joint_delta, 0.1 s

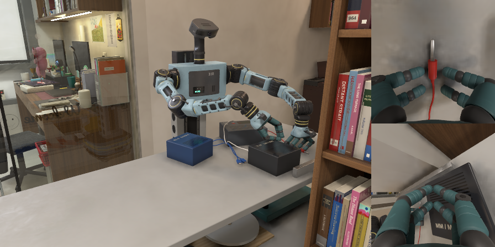R joints 67 6 -49 58 59 -58 139, 694 41 138, 50 56 -66, -4 -74 -67, 0, tips 19 -8 131, 19 8 131, -19 8 131, -19 -8 131. L joints 75 32 -80 56 -102 84 -70, 600 263 -7, 0 0 -100, -7 -100 0, 26, tips 19 21 109, 19 -21 109, -19 -21 109, -19 21 109. Torso joints 625. Base. Camera 1574 -766 559, -87 39 -30, 41 91 -2

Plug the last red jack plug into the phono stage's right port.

R501498500496501501498500t500501499i500500500m500500500r500500500 L497500499499498495500500t500501500i500499500m500500500r500501500 B500500500
